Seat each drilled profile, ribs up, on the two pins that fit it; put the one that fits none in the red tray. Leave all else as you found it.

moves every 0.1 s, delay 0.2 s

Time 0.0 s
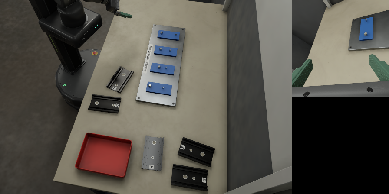C560 R477691494577556531507540409110e390585519

hold
B501497503
B505488510
B511477519
B516466528
B520457537
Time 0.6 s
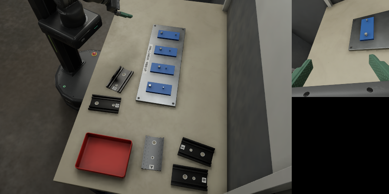C560 R477691494576556532509540409110e390585517

B524450543
B526446547
B527444548
B527444548
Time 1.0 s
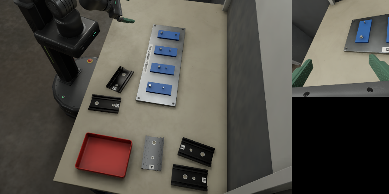C560 R479691483572556541520540410110e390585499

B526446547
B524451543
B520458536
B516467529
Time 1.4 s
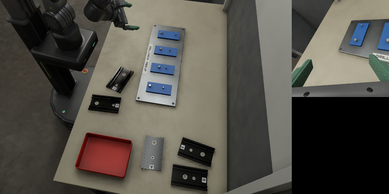C560 R483691472565556551533540414110e393585475

B511477520
B505488510
hold
hold
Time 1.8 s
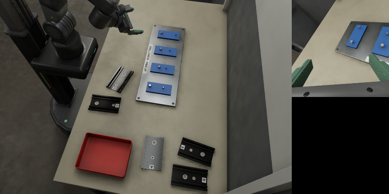C560 R486691466561556556539540417110e396585460

hold
hold
hold
hold
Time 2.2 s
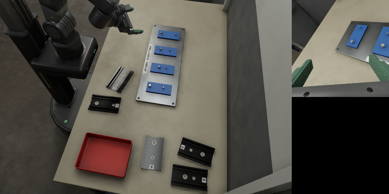C560 R486691467561556556539540417110e396585459

R499500499
R496502493499501500500
R491505485498503499500
R484508474497505499500
R479511464496507499500
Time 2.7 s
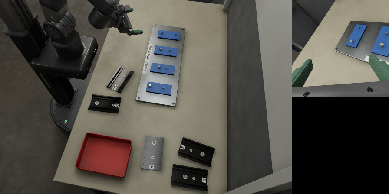C560 R485691465561557555539539417110e396585459

R476513458495508499500
R474514455494508499500
R473514454493508499500
R473515454493508499500
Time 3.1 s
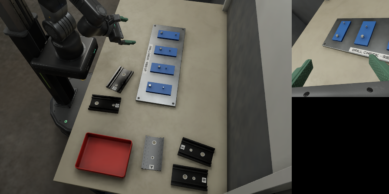C560 R477696450567558546531534411110e396585458

R473515454494509499500
R473515454494509500500
R473515454494508501500
R473515454493508500500
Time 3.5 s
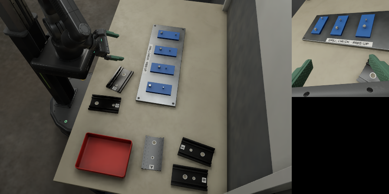C560 R465702430573560532520525405110e399585452

R473515453493509500500
R473514453494509501500
R473514454494508501500
R473515454493508501500
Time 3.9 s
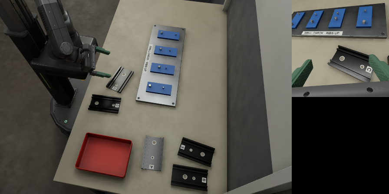C560 R454708409577562516508516402110e400587440

R473515455493508501500
R474513457494508501500
R478511463495507502500
R482509470496506502500
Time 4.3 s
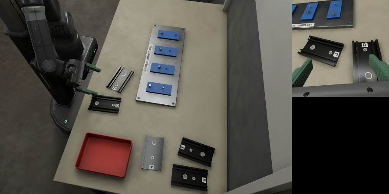C560 R442714389577563502496507400110e398591425

R488506480497504501500
R493504488
R497502495499501500500
hold
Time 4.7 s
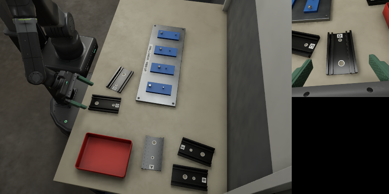C560 R434718375576564491488501401110e394594417

hold
hold
hold
R501499501
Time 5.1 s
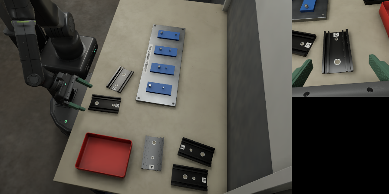C560 R433719373576564490487500401110e394594416

R501499502
hold
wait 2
R508503501
R516508501
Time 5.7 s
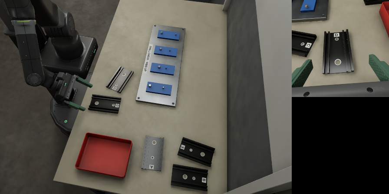C560 R433719374576564490487500401110e394594416

R525515501500500501500
R530519502
R525520502
R516520502
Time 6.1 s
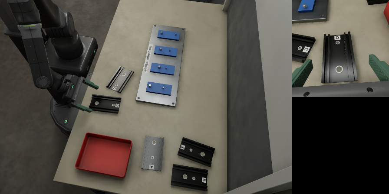C560 R441724374576565490487500401110e397596412

R507516501
R502511501
R500505501
R500501501
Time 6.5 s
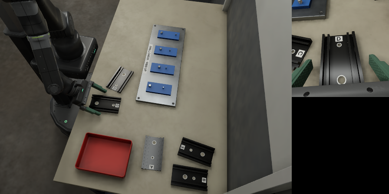C560 R447732374576565490487500401110e402601403

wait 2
R500500501500500500460
R500500501500500500460
R500499501500500500460
R500499501500500500460
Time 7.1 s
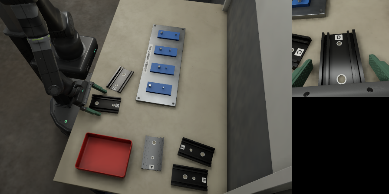C560 R447733374576565490487500401110e403603402

hold
hold
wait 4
R500492500
R501483501
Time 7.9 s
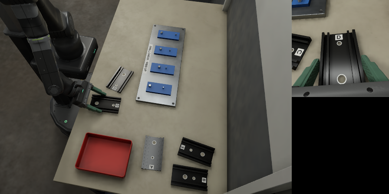C560 R447733374576565490487500401079e402602402

R503471505
R506463510500500501500
R514464520500501502500
R522470530500501502500
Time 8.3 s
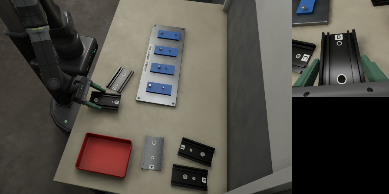C560 R448723375575565490487500401079e402598410

R526478536499501502500
R528485539498500502500
R529490541498499501500
R529492541498498500500
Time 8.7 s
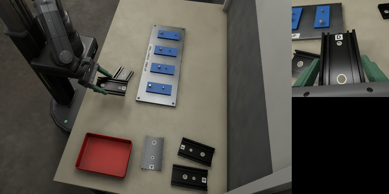C560 R458712389573568488485499401079e403588434

R529493541499497500500
R530494542499497500500
R530495542499496500500
R530496541500496500500
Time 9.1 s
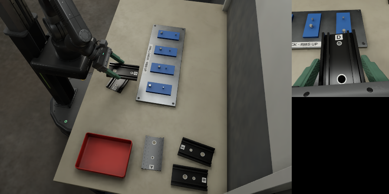C560 R471709407572568489488496401079e402586449

R530497541500496499500
R530498542500496499500
R530499542501497499500
R531500542501497500500
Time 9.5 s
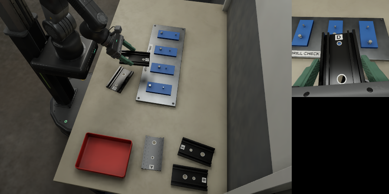C560 R484708425573568492493495400079e402585455

R531501541501498500500
R531502541
R530503541501500499500
R530504540501501499500
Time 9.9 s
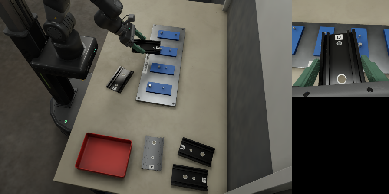C560 R497708444573568494496496400079e408586457

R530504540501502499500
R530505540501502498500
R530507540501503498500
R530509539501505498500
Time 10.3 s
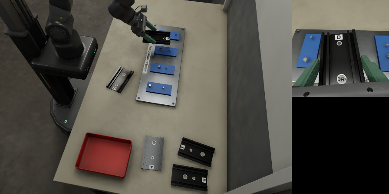C560 R510711462573568493494497400079e419588462

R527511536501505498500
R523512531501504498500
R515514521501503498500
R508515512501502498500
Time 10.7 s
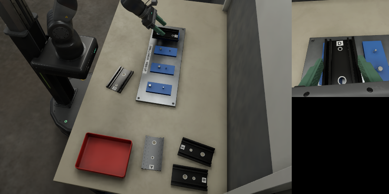C560 R523715479574566489487498401060e433593471

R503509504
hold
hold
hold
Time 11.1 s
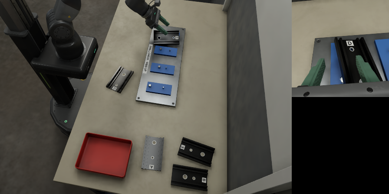C560 R526721484575565487484500401060e442598478

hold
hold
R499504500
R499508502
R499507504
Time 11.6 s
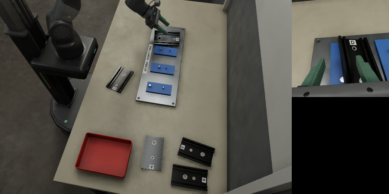C560 R526720484575565488484500401060e441598478

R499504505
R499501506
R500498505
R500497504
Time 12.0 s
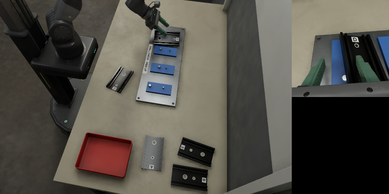C560 R526723485575565488484500401060e444600480

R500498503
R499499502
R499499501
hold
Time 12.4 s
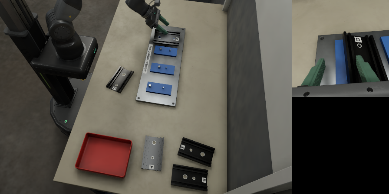C560 R526723487575565487484500401060e444600481

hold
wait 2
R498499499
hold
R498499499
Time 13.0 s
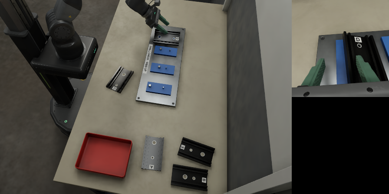C560 R526723488575565488484500401060e444600481

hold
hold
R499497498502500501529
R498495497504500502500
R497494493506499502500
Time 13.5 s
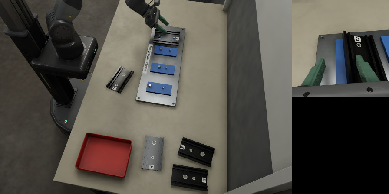C560 R526723487575565488484500401060e443599481

R496494490508499503500
R495496485511499504500
R495497483513498504500
R495497482513499502500
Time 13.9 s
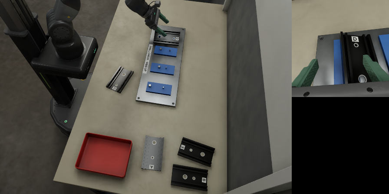C560 R525721485573568494485508401089e440597475

R495498482512499499500
R494501486510499499500
R496500488508500497500
R499498491505501496500
